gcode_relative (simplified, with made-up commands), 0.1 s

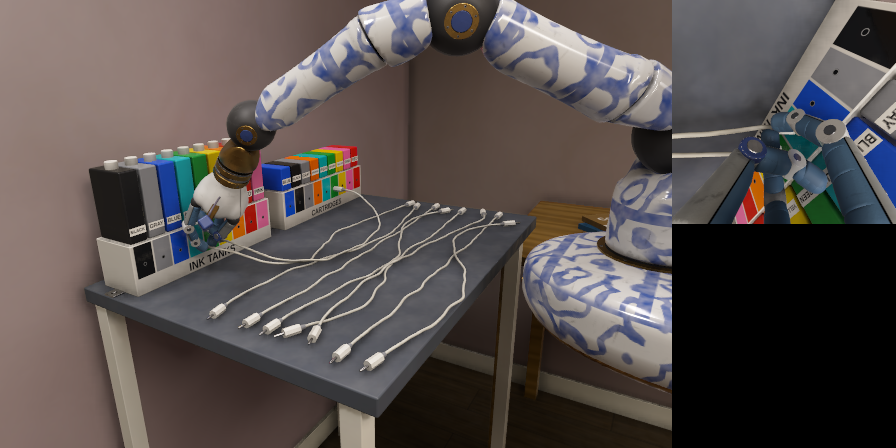R 721 281 60, 56 2 -83, 83 4 56, 21, tips 0 28 101, 9 -10 141, -9 -11 141. Base. Camera 37 803 352, 57 -76 -31, -81 -59 -4

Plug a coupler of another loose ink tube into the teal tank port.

G91 G1 X0.0 Y0.0 Z0.0 A0.0 B0.0 C0.0 S7.6
